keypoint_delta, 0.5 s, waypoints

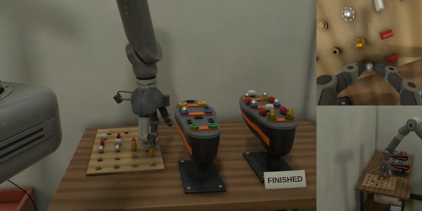R -37 392 887, 2 100 6, 28 -7 96, 16, tips 0 -21 176, 30 125 157, 0 18 178, -30 122 160. Base. Camera 427, -1 30 95, 100 3 0

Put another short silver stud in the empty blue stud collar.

R500500500504499515495501485t500505499i500493506m500493498r500497502 B500500500
